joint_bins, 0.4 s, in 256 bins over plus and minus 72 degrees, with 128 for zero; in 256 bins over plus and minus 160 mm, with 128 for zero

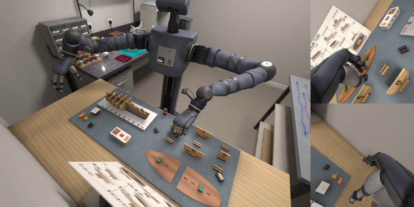R joints 77 51 -51 94 -119 88 -147, 618 -304 234, 0 0 -100, 100 0 0, 96, tips 15 -12 123, 21 106 124, 4 106 125, -13 107 122, -28 104 102. L joints 112 70 -122 120 59 -41 34, 533 271 109, 18 8 -98, -87 48 -12, 9, tips 15 -35 124, 24 -59 126, 6 -58 125, -10 -41 66, -21 -39 60. Torso joints 620. Base. Camera 963 327 671, -67 -30 -67, -45 89 6

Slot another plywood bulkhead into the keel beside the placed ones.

128 128 128 128 128 128 128 255 128 128 128 128 128 128 128 128 128 128 128 128 128 128 128 124 139 129 117 119 122 139 24 128 128 128 128 128 128 128 128 128 128 128 128 128 128 128 128 128 128 128
